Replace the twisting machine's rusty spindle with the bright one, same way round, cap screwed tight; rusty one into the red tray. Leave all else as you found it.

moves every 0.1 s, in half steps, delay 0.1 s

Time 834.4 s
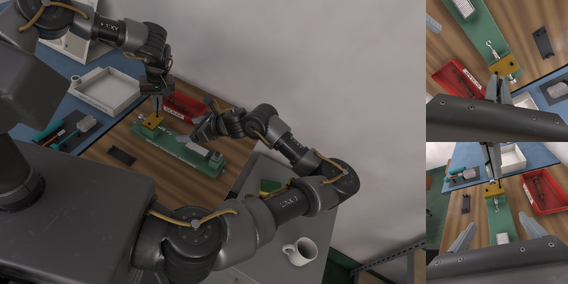C550 R504669398432564536547500588093e594626328 L477668418500600499400500495005e424576388

L496500502502632498500e494500504
L496500504500634498500e494500504
L496500504502632498500e496500502
L498500506500632498500e498500502
L500500506500632498500e498502502
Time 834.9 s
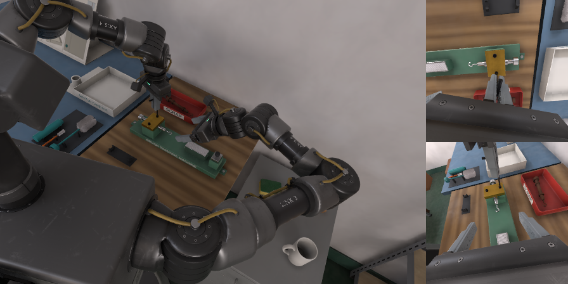C550 R504670398433564536547500588093e594627328 L475668419500600500448500585005e423576389

L502500506500632498500e500502502
L502500506502628498500e498504504
L504500504500608498500
L504500504500582498500e500502500
L504500502500548498500
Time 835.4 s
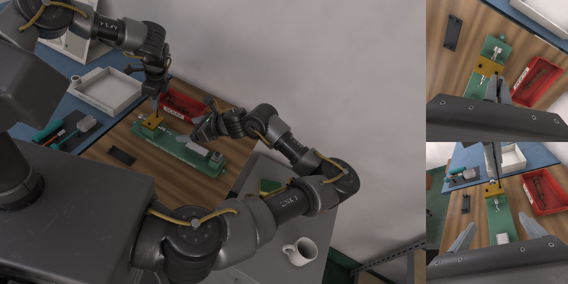C550 R504670398433564536547500588093e594626328 L475668420499600500537500593005e424576388

hold
hold
hold
L502500500500512498500
L504500500500526498500e498502504
